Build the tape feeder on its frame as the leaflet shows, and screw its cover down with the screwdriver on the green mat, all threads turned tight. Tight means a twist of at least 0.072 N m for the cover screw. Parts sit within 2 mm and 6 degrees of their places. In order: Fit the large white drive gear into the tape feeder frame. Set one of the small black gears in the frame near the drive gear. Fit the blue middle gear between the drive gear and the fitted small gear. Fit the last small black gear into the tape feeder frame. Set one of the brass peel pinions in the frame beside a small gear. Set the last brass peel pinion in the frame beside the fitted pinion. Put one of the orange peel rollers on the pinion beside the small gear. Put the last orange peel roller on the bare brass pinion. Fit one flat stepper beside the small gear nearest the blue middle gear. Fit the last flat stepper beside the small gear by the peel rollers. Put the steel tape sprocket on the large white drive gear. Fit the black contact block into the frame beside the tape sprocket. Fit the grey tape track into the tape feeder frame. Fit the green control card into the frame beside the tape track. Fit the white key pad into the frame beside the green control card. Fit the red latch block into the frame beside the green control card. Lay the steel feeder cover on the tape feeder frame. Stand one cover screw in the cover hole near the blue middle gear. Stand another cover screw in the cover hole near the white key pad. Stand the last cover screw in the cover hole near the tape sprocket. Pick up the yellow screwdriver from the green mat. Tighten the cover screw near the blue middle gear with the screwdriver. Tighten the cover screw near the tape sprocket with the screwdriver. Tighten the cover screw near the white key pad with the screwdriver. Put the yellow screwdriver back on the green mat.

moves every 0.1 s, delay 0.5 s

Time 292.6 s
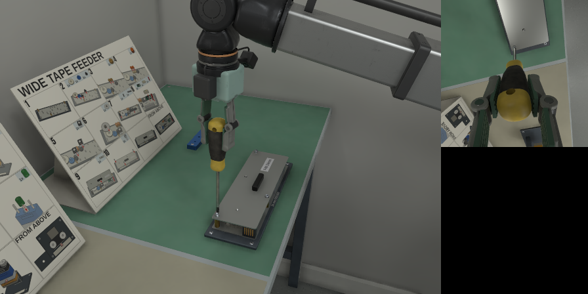C530 R500588409499600500592501461032e524538403

R500500498501428500500
R500500498501428500500
R500500500500428500500
R500499500500429500500
R500499500500429500500
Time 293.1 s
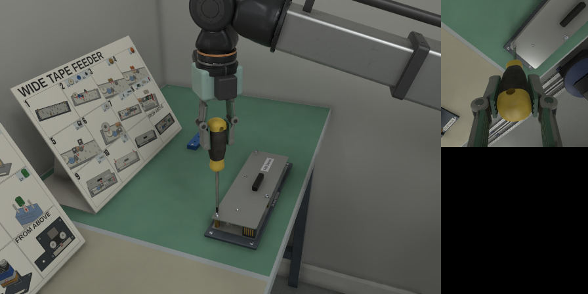C530 R500588409500600499588501548032e524538404

R500500500500429500500
R500500500500428500500
R500500500500428500500
R500500500500428500500
R500500500500428500500
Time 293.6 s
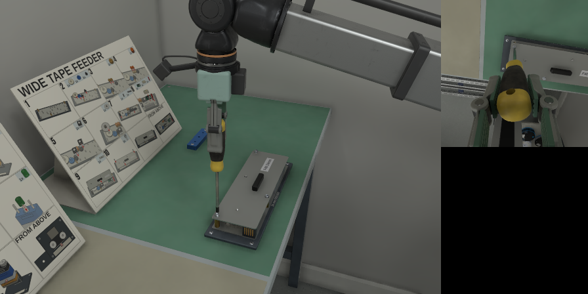C530 R500588409500600500496500600032e524537403

R500500500500428500500
R501500501500429501500
R501499501500429501500
R501499501500429501500
R500499499501432500500
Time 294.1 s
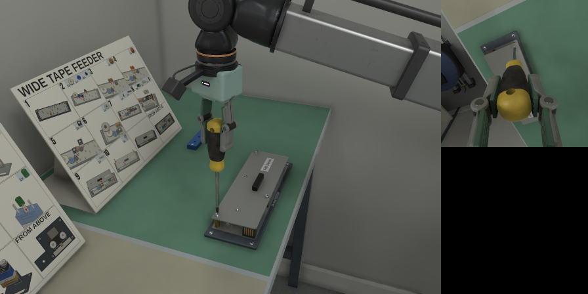C530 R500588409500600500419500558032e524538403

R500500499501450500500
hold
R500500500500489500500
hold
hold
